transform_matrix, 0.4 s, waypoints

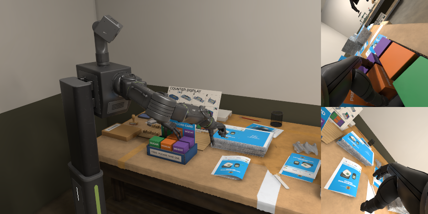R 392 -459 1039, 19 -16 -97, 98 9 17, 67, tips 13 -1 104, 20 79 105, 5 79 105, -8 34 55, -18 32 50. L 440 -64 899, 23 -8 -97, -33 93 -15, 77, tips 12 3 104, 21 -87 105, 6 -86 105, -9 -36 47, -18 -35 43. Base. Camera -641 -1327 1672, 59 74 -33, 78 -63 -3
right matrix: -0.060 0.981 0.187 0.392 0.984 0.090 -0.156 -0.459 -0.170 0.174 -0.970 1.039; gripper: 0.067; thumb: 0.013 -0.001 0.104; index: 0.020 0.079 0.105; middle: 0.005 0.079 0.105; ring: -0.008 0.034 0.055; little: -0.018 0.032 0.050
left matrix: -0.914 -0.330 0.234 0.440 -0.355 0.932 -0.075 -0.064 -0.194 -0.152 -0.969 0.899; gripper: 0.077; thumb: 0.012 0.003 0.104; index: 0.021 -0.087 0.105; middle: 0.006 -0.086 0.105; ring: -0.009 -0.036 0.047; little: -0.018 -0.035 0.043
base: 0.000 0.000 0.000

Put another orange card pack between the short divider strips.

right matrix: -0.060 0.981 0.187 0.392 0.984 0.090 -0.157 -0.459 -0.170 0.174 -0.970 1.039; thumb: 0.013 0.000 0.104
left matrix: -0.914 -0.330 0.234 0.440 -0.356 0.932 -0.076 -0.063 -0.193 -0.152 -0.969 0.907; gripper: 0.081; thumb: 0.012 0.006 0.105; index: 0.020 -0.091 0.104; middle: 0.005 -0.090 0.105; ring: -0.009 -0.034 0.053; little: -0.019 -0.034 0.048
